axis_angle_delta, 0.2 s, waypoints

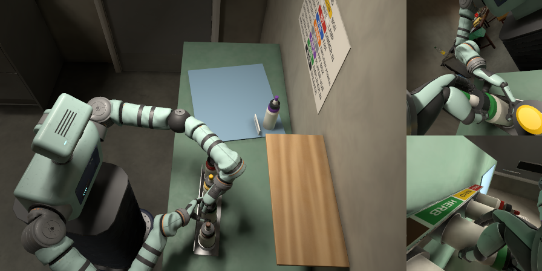R 554 9 95, 84 11 -53, -13 99 0, 50, tips 12 8 105, 17 70 105, 4 71 105. L 556 9 177, 0 0 -100, 48 88 0, 37, tips 13 -14 104, 20 -63 105, 5 -63 105. Base. Camera 621 -439 1306, -11 54 -83, 98 20 0

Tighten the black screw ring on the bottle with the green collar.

right position: 0.0 0.0 0.0; rotation: 0.67 -0.20 0.71 0.1; gripper: 3.5; thumb: 0.2 3.5 -0.9; index: 0.1 -2.4 -0.5; middle: 0.0 -1.3 -0.3
left position: -0.1 -0.1 0.0; rotation: 0.01 0.09 1.00 0.8; gripper: 3.8; thumb: 0.0 0.1 0.0; index: 0.0 -0.1 0.0; middle: 0.0 -0.1 0.0
base: 0.0 0.0 0.0
